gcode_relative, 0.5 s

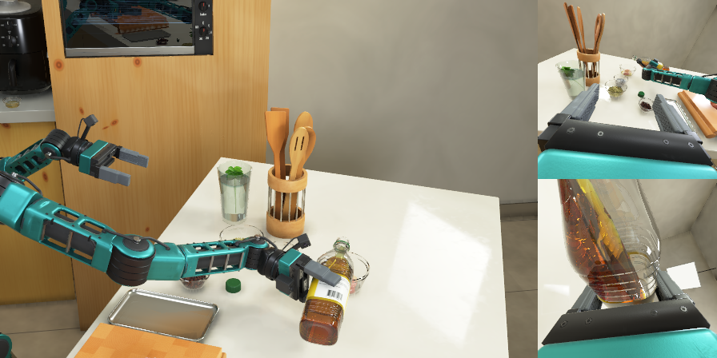R 392 -826 1001, -3 -100 -7, -17 -6 98, 77. L 394 -262 1113, 34 -93 -17, -94 -34 0, 94. Camera -664 -1375 1877, 73 50 -46, 58 -82 3

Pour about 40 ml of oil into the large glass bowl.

T1 G91 G1 X-0.2 Y-0.3 Z0.0 A0.1 B-0.3 C0.0 S67.4
